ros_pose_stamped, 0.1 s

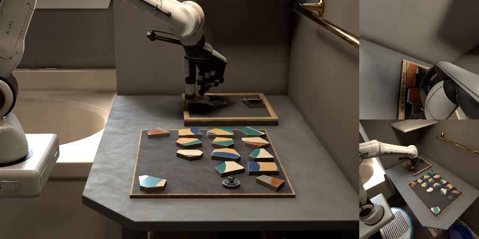R 606 218 55, 1 -2 -100, 45 89 -1, 26, tips 23 34 155, 24 99 157, 9 64 90, -14 61 80, -31 60 73. Base. Camera 520 -1418 535, 2 95 -32, 100 -2 0
pose: {position: {x: 0.6063, y: 0.2177, z: 0.0550}, orientation: {x: 0.232, y: 0.973, z: -0.007, w: 0.006}}
gripper: {position: 0.0263}
thumb: {thumb_x: 0.0235, thumb_y: 0.0337, thumb_z: 0.1554}
index: {index_x: 0.0239, index_y: 0.0991, index_z: 0.1569}
middle: {middle_x: 0.0090, middle_y: 0.0636, middle_z: 0.0900}
ring: {ring_x: -0.0143, ring_y: 0.0611, ring_z: 0.0803}
little: {little_x: -0.0315, little_y: 0.0596, little_z: 0.0727}
base: {forward: 0.0000, left: 0.0000, turn_left: 0.000}

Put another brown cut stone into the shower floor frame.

pose: {position: {x: 0.6111, y: 0.2285, z: 0.0457}, orientation: {x: 0.176, y: 0.984, z: 0.001, w: 0.002}}
gripper: {position: 0.0114}
thumb: {thumb_x: 0.0245, thumb_y: 0.0487, thumb_z: 0.1504}
index: {index_x: 0.0259, index_y: 0.0851, index_z: 0.1518}
middle: {middle_x: 0.0090, middle_y: 0.0638, middle_z: 0.0908}
ring: {ring_x: -0.0146, ring_y: 0.0613, ring_z: 0.0801}
little: {little_x: -0.0310, little_y: 0.0596, little_z: 0.0725}
base: {forward: -0.0001, left: 0.0002, turn_left: 0.000}
